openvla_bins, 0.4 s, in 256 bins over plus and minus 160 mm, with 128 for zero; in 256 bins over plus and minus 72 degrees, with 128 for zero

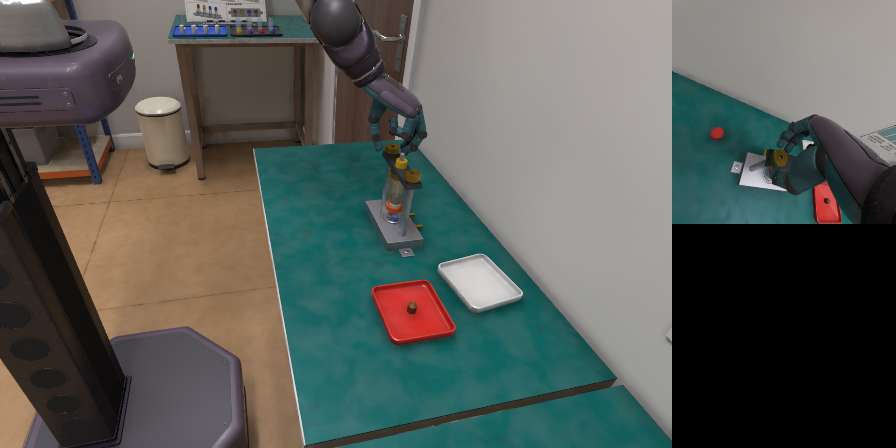R 104 -145 770, -4 80 59, 100 6 -1, 32, tips 15 23 124, 24 70 125, 6 70 126, -10 39 62, -22 40 56. Base. Camera 485, 5 -81 -59

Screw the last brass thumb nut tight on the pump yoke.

128 123 124 130 83 95 86 128 128 128 128 128 129 128 128 128 128 128 129 128 128 130 128 128 128
